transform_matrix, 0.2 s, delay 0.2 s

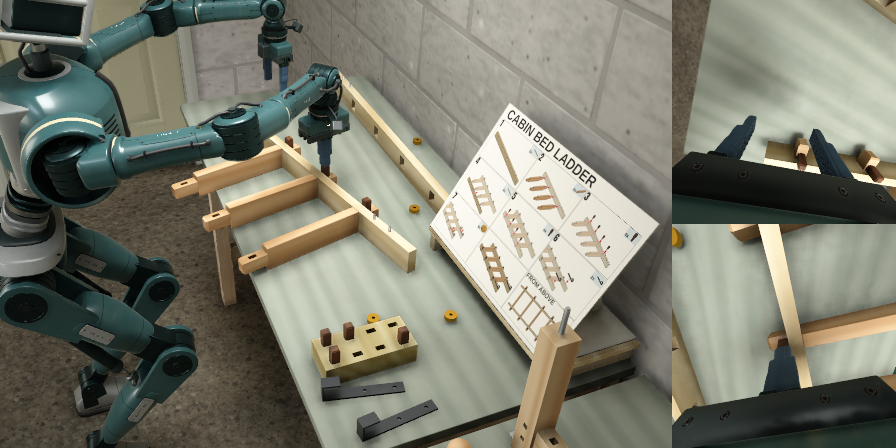R 585 -105 90, 1 1 -100, -97 -23 -2, 0. L 583 292 115, -4 -1 -100, 23 -97 0, 75. Base. Camera 122 -1430 964, 28 75 -60, 94 -35 0
right matrix: 0.233 -0.972 0.015 0.585 -0.973 -0.233 0.006 -0.105 -0.002 -0.016 -1.000 0.090; gripper: 0.000
left matrix: 0.972 0.231 -0.037 0.583 0.231 -0.973 -0.010 0.292 -0.039 0.001 -0.999 0.115; gripper: 0.075
base: 0.000 0.000 0.000

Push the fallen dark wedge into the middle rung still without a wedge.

right matrix: 0.235 -0.972 -0.003 0.585 -0.972 -0.235 -0.003 -0.106 0.002 0.003 -1.000 0.056
left matrix: 0.972 0.231 -0.041 0.585 0.231 -0.973 -0.010 0.292 -0.042 0.000 -0.999 0.114
